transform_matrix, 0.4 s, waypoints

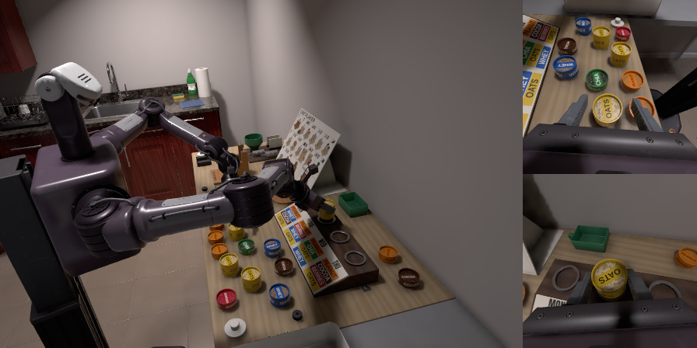R 723 -129 114, 77 0 -64, 0 -100 0, 55. L 449 27 82, -30 -70 -65, -92 39 0, 72. Base. Camera 112 -890 735, 40 80 -45, 88 -48 -7
right matrix: 0.640 -0.003 0.768 0.723 -0.001 -1.000 -0.003 -0.129 0.768 0.001 -0.640 0.114; gripper: 0.055
left matrix: -0.247 -0.922 -0.299 0.449 -0.596 0.388 -0.703 0.027 0.764 0.005 -0.645 0.082; gripper: 0.072
base: 0.000 0.000 0.000

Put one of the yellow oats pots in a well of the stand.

right matrix: 0.640 -0.003 0.768 0.723 -0.001 -1.000 -0.003 -0.128 0.768 0.001 -0.640 0.100; gripper: 0.050
left matrix: -0.248 -0.922 -0.299 0.451 -0.589 0.388 -0.709 0.026 0.769 0.000 -0.639 0.053
